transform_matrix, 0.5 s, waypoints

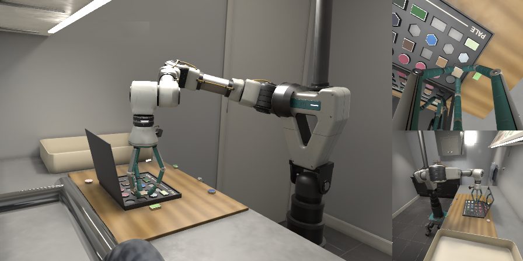R 623 -157 884, 0 0 -100, 2 100 0, 24, tips 0 -17 199, 17 9 199, -16 10 199. Base. Camera 968 600 1228, -57 -80 -18, -82 57 4
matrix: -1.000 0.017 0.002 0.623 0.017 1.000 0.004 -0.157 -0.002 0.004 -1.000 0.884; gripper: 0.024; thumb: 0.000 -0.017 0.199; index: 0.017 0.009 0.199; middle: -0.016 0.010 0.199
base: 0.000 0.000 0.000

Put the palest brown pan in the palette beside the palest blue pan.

matrix: -1.000 0.026 0.003 0.624 0.026 1.000 0.003 -0.160 -0.003 0.004 -1.000 0.875; gripper: 0.009; thumb: 0.000 -0.012 0.197; index: 0.008 0.006 0.197; middle: -0.007 0.006 0.197
